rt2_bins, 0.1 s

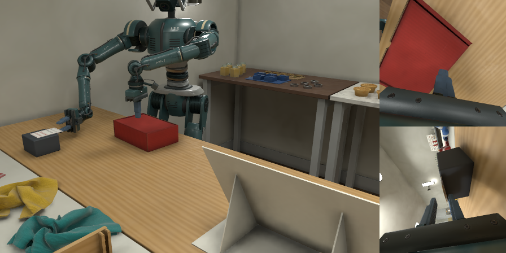R 656 -271 81, 99 13 -1, -1 0 -100, 28. L 541 73 143, 0 1 -100, 100 -1 0, 0. Base. Camera 1798 853 586, -87 -37 -32, -39 92 -1

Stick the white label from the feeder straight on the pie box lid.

0 132 128 128 128 127 128 255 128 128 128 128 128 128 254 128 128 128
